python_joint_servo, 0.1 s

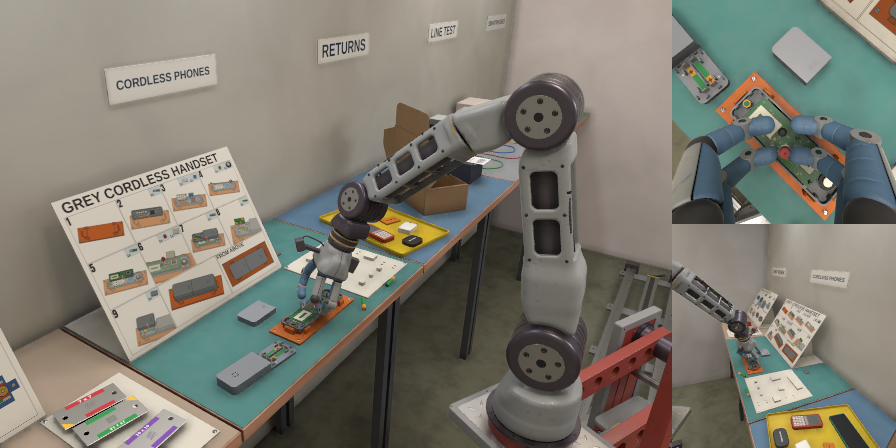R joints 58 5 127 31 32 26, 621 -360 831, 41 -14 -90, -31 -95 0, 15, tips 18 -16 131, 18 15 131, -18 14 130, -18 -16 131. Torso joints 178. Base. Camera 1078 524 1467, -46 -79 -41, -87 50 2
arm.servo_j([1.020, 0.083, 2.214, 0.543, 0.562, 0.447])
arm.gripper.move(0.015)
arm.move_thumb(0.018, -0.016, 0.131)
arm.move_index(0.018, 0.015, 0.131)
arm.move_middle(-0.018, 0.014, 0.130)
arm.move_ring(-0.018, -0.016, 0.131)
torso.move(0.178)
base.move(0.000, 0.000, 0.000)

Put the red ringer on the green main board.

arm.servo_j([1.021, 0.079, 2.208, 0.537, 0.571, 0.453])
arm.gripper.move(0.016)
arm.move_middle(-0.018, 0.018, 0.131)
arm.move_ring(-0.018, -0.017, 0.131)
